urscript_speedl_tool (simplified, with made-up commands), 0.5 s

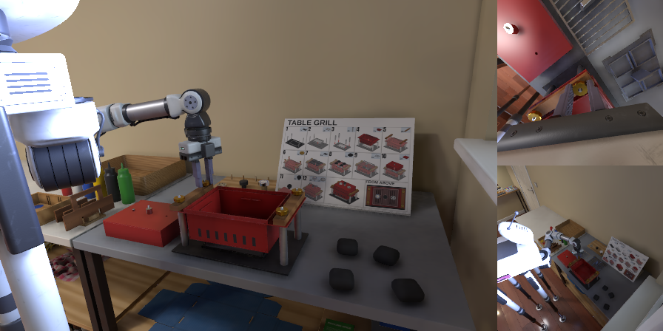R -145 278 836, 0 100 -1, 73 0 68, 26. Base. Camera 423, -2 28 96, 100 6 0

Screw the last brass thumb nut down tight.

speedl(in_tool([0.000, 0.001, 0.000, -0.01, 0.01, 2.07]), a=5)
rq_move(255)
set_base([0.000, 0.000, 0.000])
